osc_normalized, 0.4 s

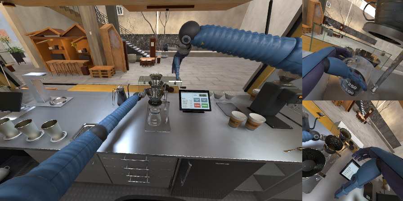R 712 -116 405, 0 0 -100, 100 0 0, 116, tips 15 -27 139, 23 111 142, 6 111 142, -11 111 137. L 1070 11 77, 29 -90 -33, -96 -26 -14, 89, tips 15 12 140, 23 -92 142, 6 -92 143, -11 -90 138. Camera 91 3 608, 84 5 -54, 5 -100 0

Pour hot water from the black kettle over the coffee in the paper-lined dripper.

[0.000, 0.000, 0.000, 0.000, 0.000, 0.000, -1.00, 0.000, 0.000, 0.000, 0.000, 0.000, 0.000, 0.000, 0.000, 0.000, 0.000, 0.000, 0.000, -0.023, 0.009, 0.002, 0.000, 0.000, 0.000, -0.28, 0.003, -0.008, 0.001, 0.000, 0.000, 0.000, 0.000, 0.000, 0.000, 0.000, 0.000, 0.000]
